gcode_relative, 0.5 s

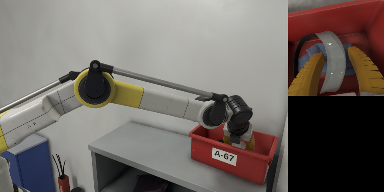R 915 54 64, 44 37 -82, 65 -76 0, 58. Camera 380 -557 493, 22 94 -27, 97 -23 -1

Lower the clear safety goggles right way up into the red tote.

G91 G1 X-8.5 Y-3.6 Z75.8 A0.5 B-0.4 C0.0 S75.1
